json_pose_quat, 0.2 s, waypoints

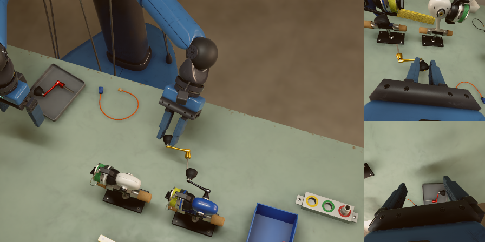R 500 78 131, 8 6 -99, -8 -99 -7, 94. L 420 433 97, 75 -11 -65, -12 -99 3, 26. Camera 899 707 1343, -38 -19 -90, -37 93 -4
{"right": {"position": [0.500, 0.078, 0.131], "rotation": [0.034, -0.998, 0.043, -0.038], "gripper": 0.094}, "left": {"position": [0.420, 0.433, 0.097], "rotation": [0.041, 0.907, -0.049, 0.416], "gripper": 0.026}}

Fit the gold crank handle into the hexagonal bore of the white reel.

{"right": {"position": [0.500, 0.077, 0.132]}, "left": {"position": [0.431, 0.391, 0.119], "rotation": [0.078, 0.891, -0.109, 0.435], "gripper": 0.016}}
